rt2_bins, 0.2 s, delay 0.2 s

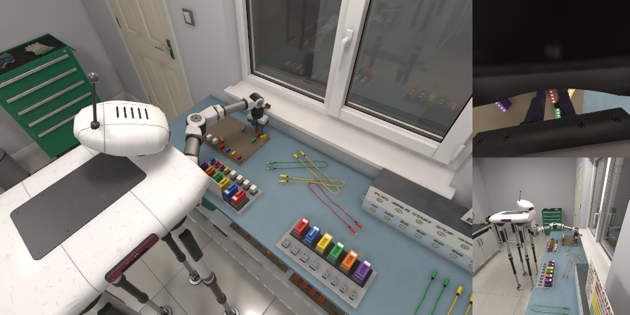R 868 181 44, 4 0 -100, 14 -99 0, 22. Base. Camera 6 -587 1127, 43 51 -75, 67 -73 -10

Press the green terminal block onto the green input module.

0 128 128 134 128 128 128 203 128 128 128
